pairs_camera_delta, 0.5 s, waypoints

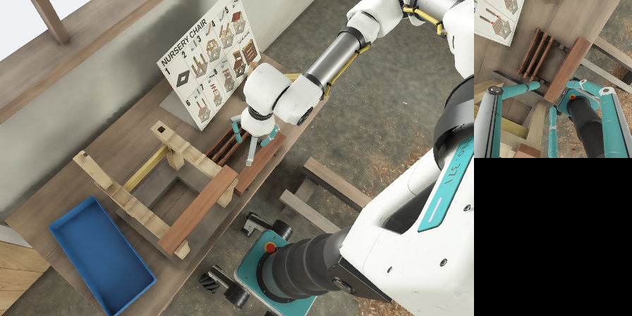R 39 -30 899, -8 40 91, 78 59 -19, 67, tips 0 -39 199, 35 20 200, -34 20 200. Base. Camera 966, 8 -40 -92

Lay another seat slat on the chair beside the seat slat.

position x=+46 y=+34 z=+110 rotation rx=+0.1 ry=-0.2 rz=+0.0 grip=+1 thumb thumb_x=+0 thumb_y=+0 thumb_z=+0 index index_x=+0 index_y=+0 index_z=+0 middle middle_x=+0 middle_y=+0 middle_z=+0 | base forward=+0 left=+0 turn_left=+0.0
